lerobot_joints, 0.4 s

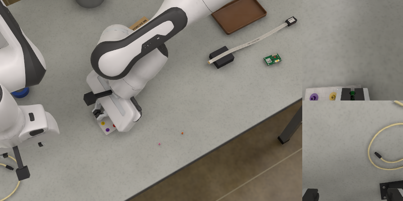R joints -1 -12 -14 164 -3 26 -175, 413 -445 154, 4 2 -100, -29 -96 -3, 80. L joints 8 72 62 108 61 -17 49, 388 -216 25, -4 -72 -69, -100 6 0, 4. Camera 913 -440 1248, -35 27 -90, 59 81 2
{"right_j1.pos": -1.3, "right_j2.pos": -11.8, "right_j3.pos": -13.7, "right_j4.pos": 163.9, "right_j5.pos": -2.7, "right_j6.pos": 25.8, "right_j7.pos": -175.4, "right_grip.pos": 100, "left_j1.pos": 8.4, "left_j2.pos": 71.8, "left_j3.pos": 62.0, "left_j4.pos": 107.7, "left_j5.pos": 61.3, "left_j6.pos": -17.0, "left_j7.pos": 48.7, "left_grip.pos": 5}

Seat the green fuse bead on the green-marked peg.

{"right_j1.pos": -1.3, "right_j2.pos": -11.8, "right_j3.pos": -13.7, "right_j4.pos": 163.9, "right_j5.pos": -2.7, "right_j6.pos": 25.8, "right_j7.pos": -175.4, "right_grip.pos": 100, "left_j1.pos": 8.3, "left_j2.pos": 72.9, "left_j3.pos": 62.2, "left_j4.pos": 107.3, "left_j5.pos": 60.5, "left_j6.pos": -17.4, "left_j7.pos": 48.5, "left_grip.pos": 6}
